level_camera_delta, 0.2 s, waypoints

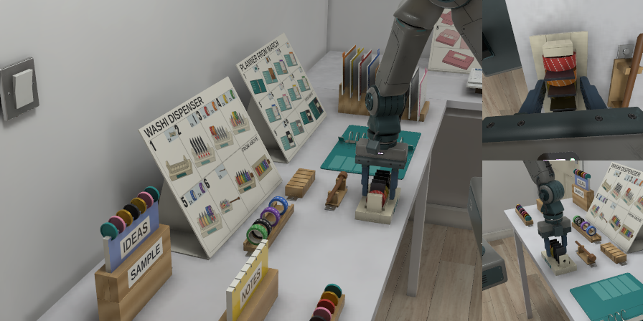R 314 689 1460, 0 100 1, -94 0 34, 52. Camera 1515, 0 38 92, 100 1 0

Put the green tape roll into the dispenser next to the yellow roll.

R500490500500500500500
